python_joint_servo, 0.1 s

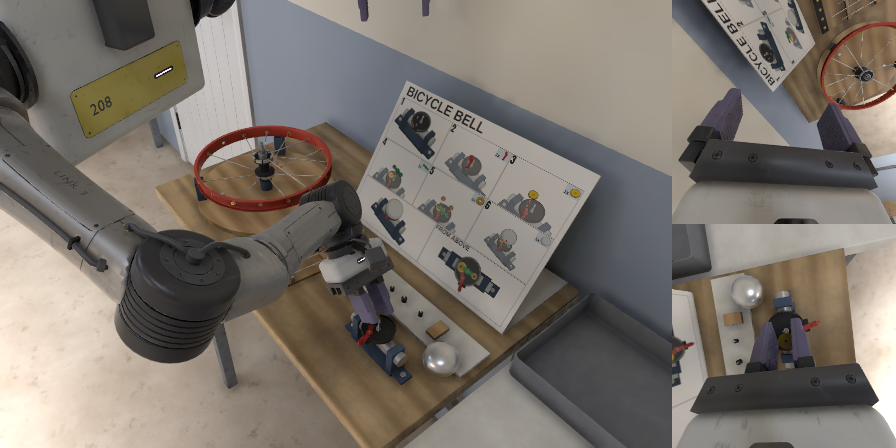R joints 71 8 -109 97 -147 94 124, 489 7 914, 59 -26 -77, -40 -92 0, 19. L joints 159 -13 136 135 49 45 -145, 334 377 1239, 15 -7 -99, -92 -37 -12, 94. Torso joints 432. Base. Camera 695 -476 1539, -38 66 -65, 87 49 -1
right.servo_j([1.235, 0.137, -1.899, 1.695, -2.562, 1.640, 2.164])
right.gripper.move(0.019)
left.servo_j([2.772, -0.222, 2.380, 2.348, 0.854, 0.782, -2.531])
left.gripper.move(0.094)
torso.move(0.432)
base.move(0.000, 0.000, 0.000)

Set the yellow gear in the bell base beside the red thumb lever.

right.servo_j([1.231, 0.136, -1.901, 1.694, -2.565, 1.640, 2.166])
right.gripper.move(0.017)
